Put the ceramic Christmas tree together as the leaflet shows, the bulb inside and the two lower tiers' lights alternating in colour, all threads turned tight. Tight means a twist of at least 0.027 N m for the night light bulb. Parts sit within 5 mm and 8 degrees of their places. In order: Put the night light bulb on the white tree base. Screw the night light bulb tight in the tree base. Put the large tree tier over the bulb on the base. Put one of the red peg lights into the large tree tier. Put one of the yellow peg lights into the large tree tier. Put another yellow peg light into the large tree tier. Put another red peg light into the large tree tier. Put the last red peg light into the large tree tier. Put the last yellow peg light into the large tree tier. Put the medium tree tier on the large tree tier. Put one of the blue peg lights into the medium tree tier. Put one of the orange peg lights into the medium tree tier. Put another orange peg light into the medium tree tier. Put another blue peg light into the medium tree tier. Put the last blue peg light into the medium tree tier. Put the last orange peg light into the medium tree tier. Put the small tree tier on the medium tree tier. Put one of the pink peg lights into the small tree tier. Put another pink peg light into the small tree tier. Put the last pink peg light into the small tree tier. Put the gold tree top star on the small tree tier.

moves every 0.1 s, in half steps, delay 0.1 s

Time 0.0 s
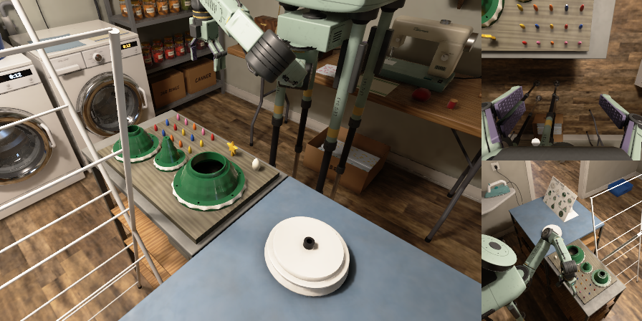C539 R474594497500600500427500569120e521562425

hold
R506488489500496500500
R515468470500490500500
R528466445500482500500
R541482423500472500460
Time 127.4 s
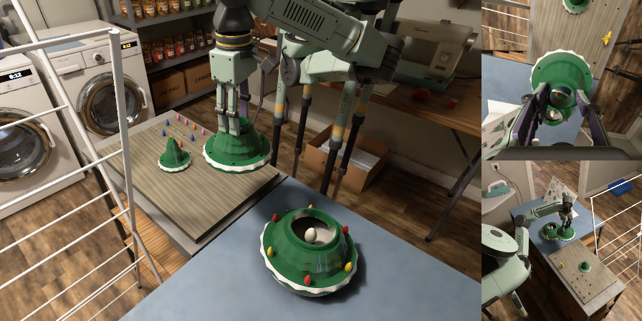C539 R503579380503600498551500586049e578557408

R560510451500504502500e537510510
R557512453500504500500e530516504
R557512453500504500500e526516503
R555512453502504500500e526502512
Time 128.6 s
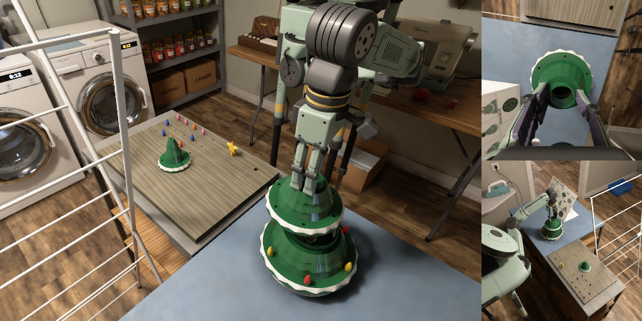C539 R537591350500600500558500581049e594562412

R517524485e507514497
R508524493e508514500
R502514498e506508501
Re502502500
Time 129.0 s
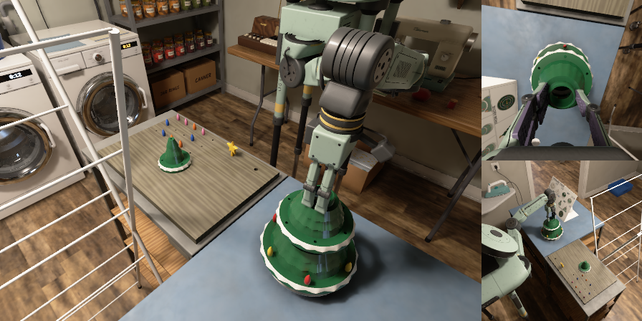C539 R541597345500600500559500581049e595566411

hold
hold
hold
R498510500
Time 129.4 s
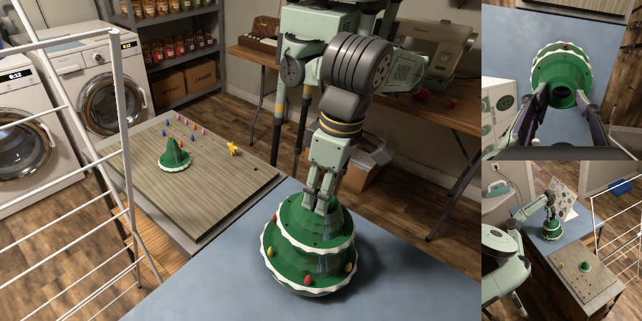C539 R541598345500600500559500581049e595566411

R498522500
R500528500
R500522502
R500512502
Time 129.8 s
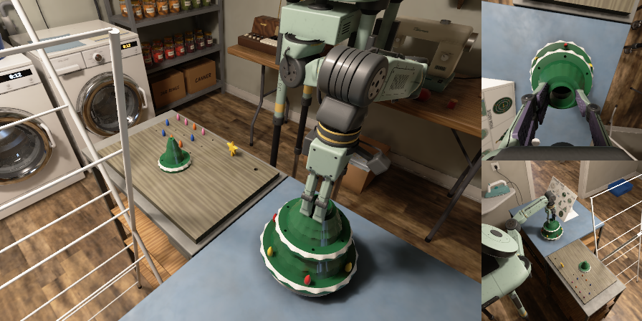C539 R541602345500600500559500581049e596568411

hold
hold
R500502500500500502513
hold
hold
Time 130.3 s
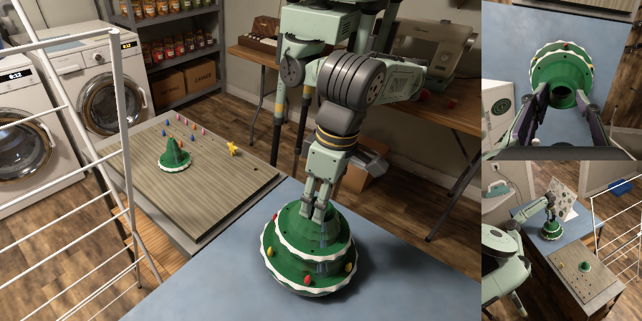C539 R541603345500600500559500581049e597570411

hold
hold
hold
hold
hold
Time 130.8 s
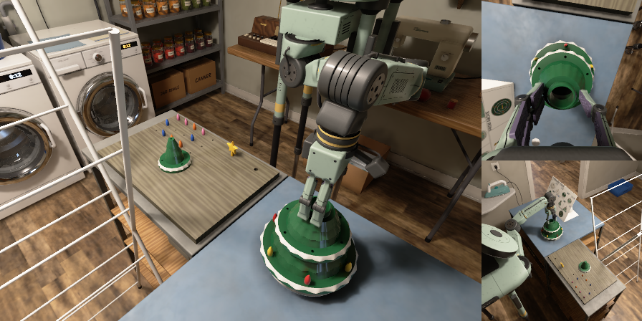C539 R541604345499600499559501581062e597570411

R500478502e493480503
R494456509
R476450534500506500500
R457464558500510500462
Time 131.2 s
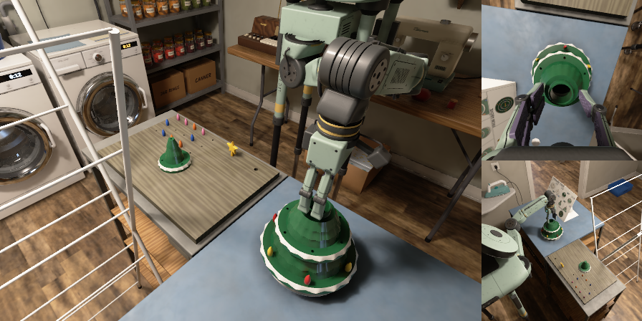C539 R540598347499600499559501581062e596567412

R442480578500516498500e506486509
R436492589500518498500e505488507
R433502592502522500500e502494502
R436508589502524500500e498502498
